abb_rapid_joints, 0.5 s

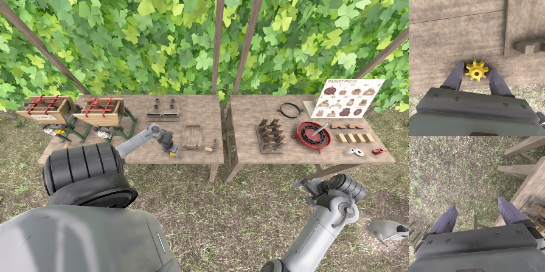R joints 39 -7 -6 62 -9 -102 18, 628 -132 223, 0 0 -100, 0 100 0, 94. L joints -29 30 23 90 -66 -49 -89, 209 493 8, 0 0 -100, 64 -77 0, 58. Torso joints 638. Base. Head 57 60. Camera 196 56 904, 27 42 -87, 84 -54 0
T_ROB_R: MoveAbsJ [38.9,-7.3,-6.0,62.4,-8.9,-101.9,18.0], vmax, fine, tool0;
T_ROB_R: g_MoveTo 94.0;
T_ROB_L: MoveAbsJ [-28.5,30.1,23.4,90.2,-66.4,-49.5,-89.1], vmax, fine, tool0;
T_ROB_L: g_MoveTo 58.3;
Set_torso [637.5];
Set_base [0.0,0.0,0.0];
Set_head [57.3,60.2];

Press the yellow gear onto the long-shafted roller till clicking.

T_ROB_L: MoveAbsJ [-28.7,30.1,23.0,89.9,-65.0,-49.3,-90.1], vmax, fine, tool0;
T_ROB_L: g_MoveTo 17.3;
Set_head [57.2,60.2];
